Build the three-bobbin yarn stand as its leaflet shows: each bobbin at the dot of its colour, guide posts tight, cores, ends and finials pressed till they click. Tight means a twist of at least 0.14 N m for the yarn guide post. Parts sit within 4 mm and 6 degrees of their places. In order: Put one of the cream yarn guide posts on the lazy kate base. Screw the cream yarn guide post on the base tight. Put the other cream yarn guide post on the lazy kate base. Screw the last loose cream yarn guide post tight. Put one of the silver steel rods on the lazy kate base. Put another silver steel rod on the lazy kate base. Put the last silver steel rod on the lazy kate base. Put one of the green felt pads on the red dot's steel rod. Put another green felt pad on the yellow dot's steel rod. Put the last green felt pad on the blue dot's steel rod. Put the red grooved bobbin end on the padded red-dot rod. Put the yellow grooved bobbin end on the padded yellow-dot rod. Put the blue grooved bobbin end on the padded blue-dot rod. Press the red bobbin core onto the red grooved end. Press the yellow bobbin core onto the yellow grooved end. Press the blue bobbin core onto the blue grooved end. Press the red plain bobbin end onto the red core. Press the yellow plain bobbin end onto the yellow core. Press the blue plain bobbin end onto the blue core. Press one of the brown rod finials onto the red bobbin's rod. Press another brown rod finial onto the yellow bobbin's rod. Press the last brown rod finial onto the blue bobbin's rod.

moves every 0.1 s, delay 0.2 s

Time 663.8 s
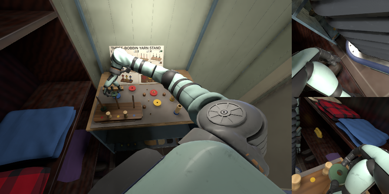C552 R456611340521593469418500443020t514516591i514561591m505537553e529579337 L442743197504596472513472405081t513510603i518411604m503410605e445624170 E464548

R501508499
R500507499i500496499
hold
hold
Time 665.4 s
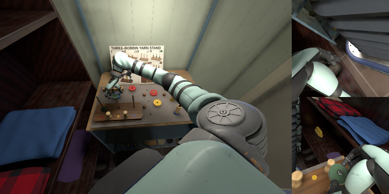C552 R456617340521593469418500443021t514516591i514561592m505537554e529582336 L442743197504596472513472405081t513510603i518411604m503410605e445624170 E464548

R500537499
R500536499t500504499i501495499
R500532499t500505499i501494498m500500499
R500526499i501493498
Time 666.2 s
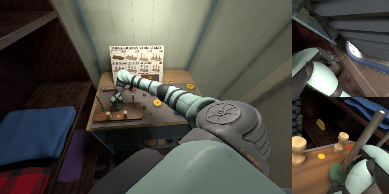C552 R456644339521593469418500443020t514516591i514561592m505537553e523592328 L442743197504596472513472405081t513510603i518411604m503410605e445624170 E464548

Rt500503499i501497499
hold
R501498499t500502499m500500501
Ri500496499
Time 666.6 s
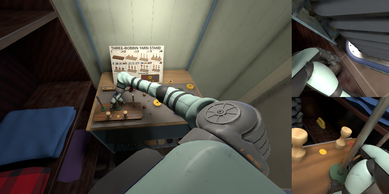C552 R456646340521593469418500443020t514517591i514562592m505537553e523593328 L442743197504596472513472405081t513510603i518411604m503410605e445624170 E464548

hold
R500499499500501500500t500501500i500499500
R500499500500502500500t500499500i501500500m500500499
R501498500i501501500
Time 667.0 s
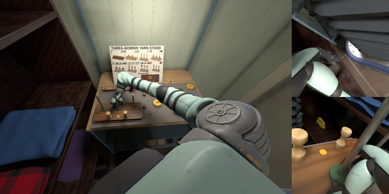C552 R456646339521593469418500443021t514517590i514562592m505537554e523593328 L442743197504596472513472405081t513510603i518411604m503410605e445624170 E464548

R501498499500501500500t500498500i500502500
R501498499500502500500t500497500i500503500
Rt499495500i499504500
R500496499t499497500m500500502
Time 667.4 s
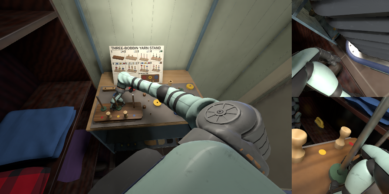C552 R456646340520593468416500445024t514514591i514564592m505537553e524593328 L442743197504596472513472405081t513510603i518411604m503410605e445624170 E464548

R500492499m500500505
R501482500500498500500
R501471500500496500500m500500505
R500459499m500500504
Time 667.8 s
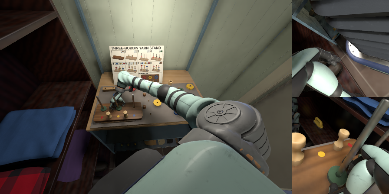C552 R456642340521593469417500445028t513511591i513567592m505537557e525592329 L442743197504596472513472405081t513510603i518411604m503410605e445624170 E464548

R501450499m500499504
R501447499
R502448500500501500500
R513458504500506500500
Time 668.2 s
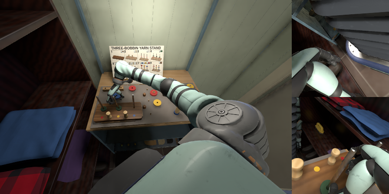C552 R456622340521593470418500443028t513511591i513567592m505536562e528584335 L442743197504596472513472405081t513510603i518411604m503410605e445624170 E464548

R525471509499511500500
R533486513499515500500
R538497515499518500500
R539503515499519500500e546507493
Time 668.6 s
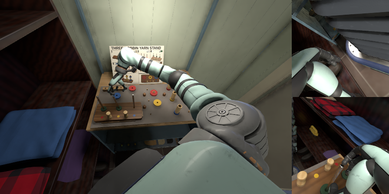C552 R465609343516593467410500456028t513511591i513567592m505536562e542579338 L443743197504596472513472405081t513510603i518411604m503410605e445624170 E464548

R538506515499518500500
R538508515499518500500
R538508515500518500500
R538507514500518499500
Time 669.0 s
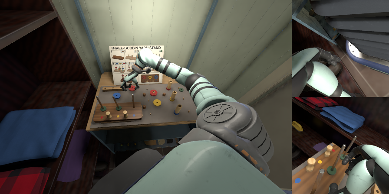C552 R482611350506593463401500484028t513511591i513567592m505536562e562581333 L442743197504596472513472405081t513510603i518411604m503410605e445624170 E464548

R538507514500518499500
R538508514500518500500
R537507514500518500500
R537507514500518500500
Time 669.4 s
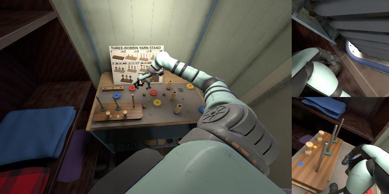C552 R499615357495593463401500512028t513511591i513567592m505536562e579580326 L442743197504596472513472405081t513510603i518411604m503410605e445624170 E464548

R537508514500518500500e527497480
R538508514500518499500e524497480
R537507514500518499500
R537507514500518500500
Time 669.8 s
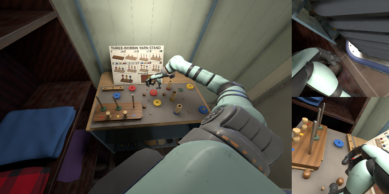C552 R515619364485593466408500540028t513511591i513567592m505536562e592578317 L442743197504596472513472405081t513510603i518411604m503410605e445624170 E464548

R537507514500518500500
R537507513500518499500
R537508513500519499500
R536508514500519500500
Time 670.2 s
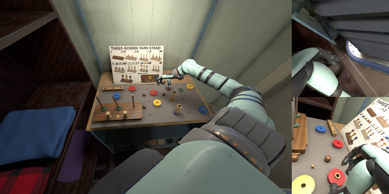C552 R534624371475593472426500567028t513511591i513567592m505536562e600576309 L442743197504596472513472405081t513510603i518411604m503410605e444624170 E464548

R536508514500518500500
R536509514501518499500
R536510514501518499500
R536511514500518499500
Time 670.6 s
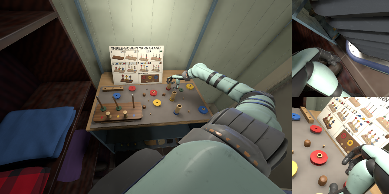C552 R551628378468593480447500585028t513511591i513567592m505536562e604575302 L442743197504596472513472405081t513510603i518411604m503410605e444624170 E464548

R536513514500518499500
R536513514500519500500
R535513514500519500500
R534513513501518499500
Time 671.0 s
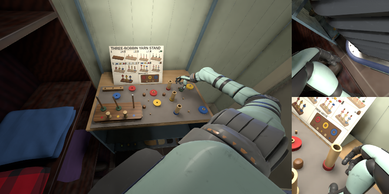C552 R565633384464593488470500595028t513511591i513567592m505536562e606576299 L442743197504596472513472405081t513510603i518411604m503410605e444624170 E464548

R532513512501516499500
R526511511500514499500
R520508509500511499500
R511504504500506499500
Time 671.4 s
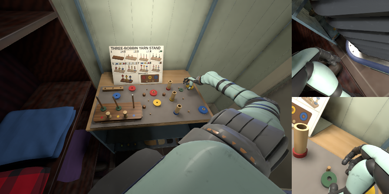C552 R580639390462593498494500600028t513511591i513567592m505536562e605578298 L442743197504596472513472405081t513510603i518411604m503410605e444624170 E464548

hold
R499499500
hold
R497499500
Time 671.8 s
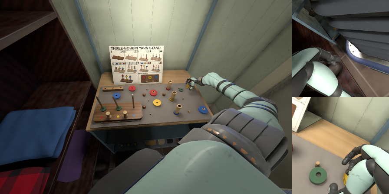C552 R583641391463593499500500600028t513511591i513567592m505536562e605579299 L442743197504596472513472405081t513510603i518411604m503410605e444624170 E464548

R488505500
R479511500
R480517500
R485520500
R492517500
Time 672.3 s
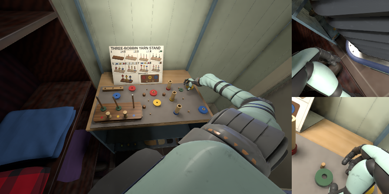C552 R577645392463593499500500600028t513511591i513567592m505536562e603582300 L442743197504596472513472405081t513510603i518411604m503410605e444624170 E464548

R497513499
R499507499
hold
R500500499500501500500
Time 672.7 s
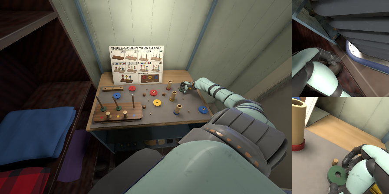C552 R574653392463593499500500600028t513511591i513567592m505536562e600586301 L442743197504596472513472405081t513510603i518411604m503410605e444624170 E464548

Ri499500500
R500500500500500500500
hold
hold
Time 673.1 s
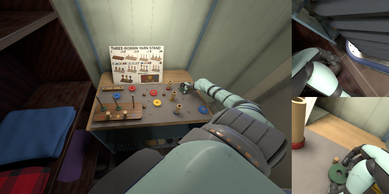C552 R575653392463593500500500600028t513511591i513567591m505536562e600587301 L442744197504596472513472405081t513510603i518411604m503410605e445624171 E464548

Rt500502500i500498500
Rt500505500i500495500
hold
R499499499i500495500
R499499499t500503500i501495500
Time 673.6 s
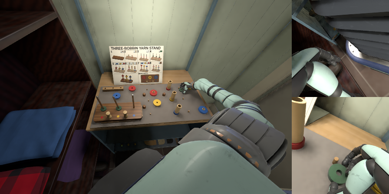C552 R575653392463593500500500600023t514515591i513563591m505536562e600587301 L442744197504596472513472405081t513510603i518411604m503410605e444624170 E464548

Rt500499500i500499500
Rt500502500i501496499m500500498
Rt500506499i501494498m500500497
hold
R499497500t500509498i501492498m500500497
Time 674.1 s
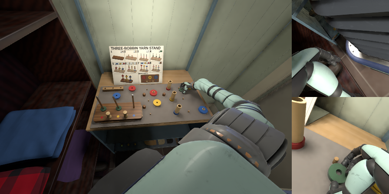C552 R575653392463593500500500600022t514515590i514561591m505536561e600586301 L442744197504596472513472405081t513510603i518411604m503410605e444624170 E464548

R499496500t500506499i500494499m500500497
R499494500t500504499i500496499
R498483499m500500497
R495473497500498500500
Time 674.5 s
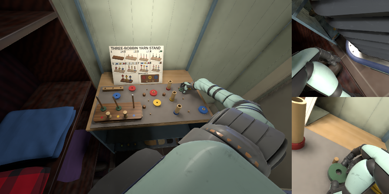C552 R574652392463593500500500600020t513516591i514561592m505536557e601586301 L442743197504596472513472405081t513510603i518411604m503410605e444624170 E464548

R483467492500494500500m500501498
R471466487500490500500t501504499i501494498
R464468483500487500500t501505499i501493498m500501498
R459471481500485501500t500506499
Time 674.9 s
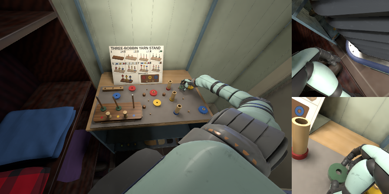C552 R569641389463593498494500600020t513516591i514561592m505537555e606576300 L442743197504596472513472405081t513510603i518411604m503410605e444624170 E464548

R457474481500484501500t500507498i501492498
R456478480499484500500t500508498
R454481479499484500500
R453483478500483501500
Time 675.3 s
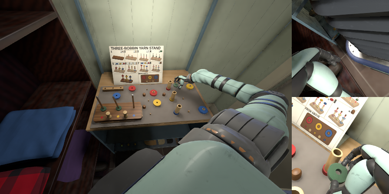C552 R552629381465593490472500596021t514516591i514561592m505538553e607569301 L442743197504596472513472405081t513510603i518411604m503410605e444624170 E464548

R453484478500483501500i501491497
R453485479499483501500
R452485479499483501500
R452485478500483501500
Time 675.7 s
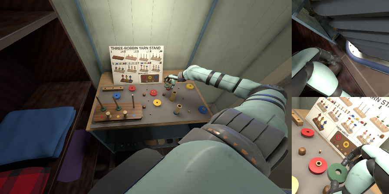C552 R532623372468593482450500586020t514516591i514561592m505538553e604568307 L442743197504596472513472405081t513510603i518411604m503410605e444624170 E464548

R452485478500483500500
R452484478500483500500
R453485479500483501500
R454485479499483501500
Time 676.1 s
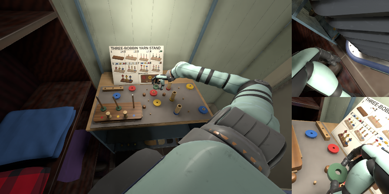C552 R511617362475593474429500571020t514516591i514561592m505538553e597569315 L442744197504596472513472405081t513510603i518411604m503410605e444624170 E464548

R457486481499485501500
R462488483500487501500
R469489485500489500500
R476491488500491500500
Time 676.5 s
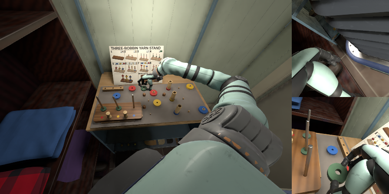C552 R493611353481593468415500552020t514516591i514561592m505538553e585574324 L442744197504596472513472405081t513510603i518411604m503410605e445624170 E464548

R486494493t501507498i501493498
R495497497t501504499i501496499m500500499
Rt500503499m500501500
Rm500500501
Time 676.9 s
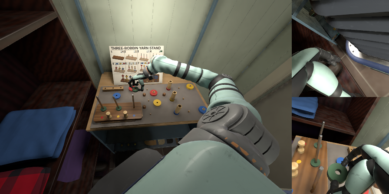C552 R484609349485593466410501543020t514516591i514561592m505538553e580575328 L442744197504596472513472405081t513510603i518411604m503410605e445624170 E464548

R500498498i500496499
R497498493
R494498488
R493499486
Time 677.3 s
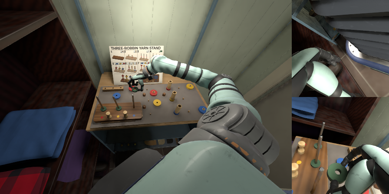C552 R484609348484593466410500543021t514516591i514561592m505538554e580575328 L442744197504596472513472405081t513510603i518411604m503410605e445624170 E464548

R494501487
R496502490e498508498
R498503494e499508498
R499504497e499504499
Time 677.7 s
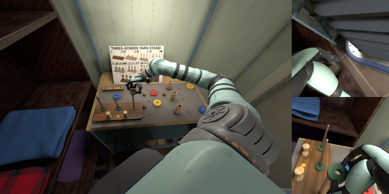C552 R481610344484593466410500543021t514516591i514561592m505538554e579577328 L442744197504596472513472405081t513510603i518411604m503410605e445624170 E464548

R499505499500499500500
R500506499
R500508499
R500505499
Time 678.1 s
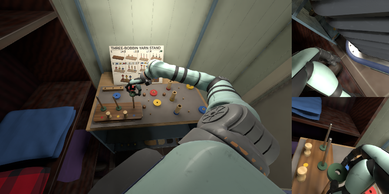C552 R481612343485593466409500542021t514516591i514561592m505538554e579579327 L442743197504596472513472405081t513510603i518411604m503410605e445624170 E464548

hold
hold
hold
hold
hold
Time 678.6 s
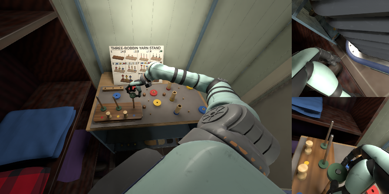C552 R481614343485593466409500542021t514516591i514561592m505538554e579580326 L442743197504596472513472405081t513510603i518411604m503410605e445624170 E464548

R499498499
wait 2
R500512500
R500526500
R500534499m500500501
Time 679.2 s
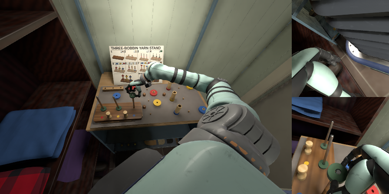C552 R481617343485593466409500542021t514516591i514561592m505538554e578581326 L442743197504596472513472405081t513510603i518411604m503410605e445624170 E464548

R500537499t500504498i501495498
R499535499t500505498i501494498m500500499
R499532499t500506498i501493498
R500527499t500507498i501492497
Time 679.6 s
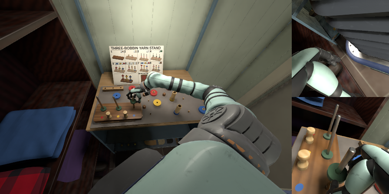C552 R481633343485593466409500542020t514516591i514561592m505538554e577590322 L442743197504596472513472405081t513510603i518411604m503410605e445624170 E464548

R500522498
R500516499
R500512499i501493498
R500506499t500504499i501495499
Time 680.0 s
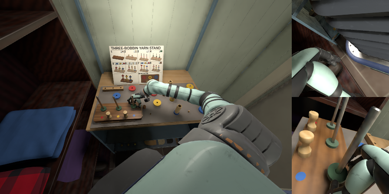C552 R481644343485593466409500542020t514516591i514561592m505538553e575595319 L442743197504596472513472405081t513510603i518411604m503410605e445624170 E464548

Rt500503499i500496499
Rm500500501
hold
Rt500502499i500497499
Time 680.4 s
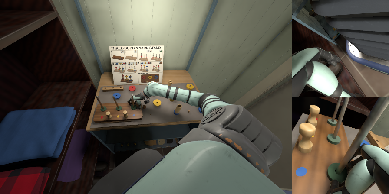C552 R481646342485593466409500542020t514516591i514561592m505538554e575596319 L442743197504596472513472405081t513510603i518411604m503410605e445624170 E464548

Rt500501500i500499500
R500498500500499500500t500499500i500501500m500500499
R500498500500498500500t500498500i500501500
R500498499500498500500t500498500i500502500
R499498499500498500500t500497500i500502500
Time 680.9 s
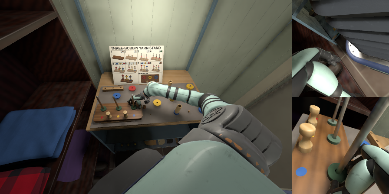C552 R481646343485593466409500541022t514516591i513563592m505538554e574596319 L442743197504596472513472405081t513510603i518411604m503410605e445624170 E464548

Rt499496500i499504500
R500495499t499497500m500499503
R500491499m500500505
R500482499500502500500m500500505e504495501
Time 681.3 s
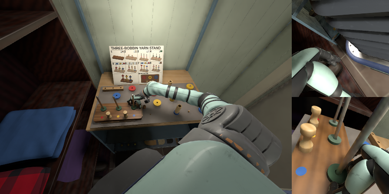C552 R481645342486593466408500539028t513511591i513566592m505537554e574596319 L442743197504596472513472405081t513510603i518411604m503410605e445624170 E464548

R500472500500504500500m500500505
R500460500m500500504
R500452499m500500503
R500449499m500500502
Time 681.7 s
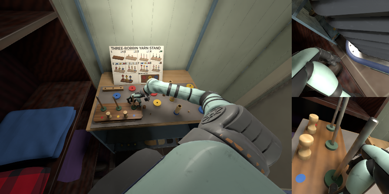C552 R480636343484593466409500542028t513511591i513567592m505537560e577590322 L442744197504596472513472405081t513510603i518411604m503410605e445624170 E464548

R502451501
R511466512
R520485524
R526502531e510498495
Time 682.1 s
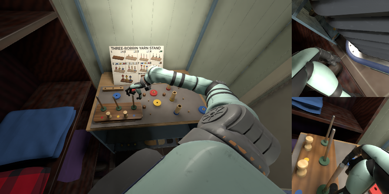C552 R483615345485593467410500543028t513511591i513567592m505537562e580579326 L442744197504596472513472405081t513510603i518411604m503410605e445624170 E464548

R529514534e507506493
R530518535
R530518535
R530519535
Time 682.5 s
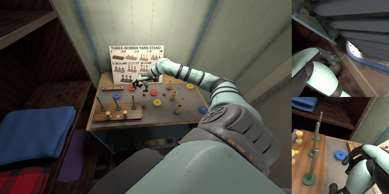C552 R494618358484593466409500542028t513511591i513567592m505537562e583579324 L442743197504596472513472405081t513510603i518411604m503410605e445624170 E464548

R530519534
R529518533
R528518533
R525516530
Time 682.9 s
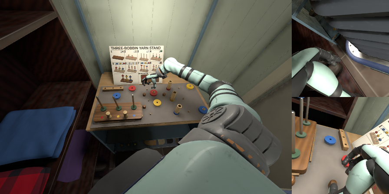C552 R507626374484592465409500542028t513511591i513567592m505537562e580582324 L442743197504596472513472405081t513510603i518411604m503410605e445624170 E464548

R522514526
R518511522
R514508516
R507504508
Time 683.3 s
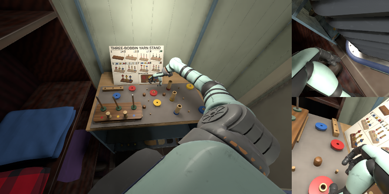C552 R518634386484592465409500542028t513511591i513567592m505537562e572584328 L442743197504596472513472405081t513510603i518411604m503410605e445624170 E464548

hold
R500498499
hold
hold
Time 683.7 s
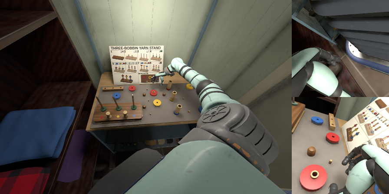C552 R521636390484593466409500542028t513511591i513567592m505537562e570584329 L442743197504596472513472405081t513510603i518411604m503410605e445624170 E464548

Rt501499503i500503504
Rt501494509i499509510
Rt501486512i499517511
Rt500481509i500517507
Rt501485504i501511502
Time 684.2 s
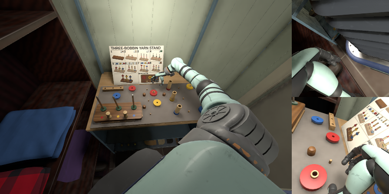C552 R521636390484593466409500542036t514507597i512574600m505537562e570584329 L442743197504596472513472405081t513510603i518411604m503410605e445624170 E464548

Rt499493500
Rt499497499
hold
Rt499506501i500493502
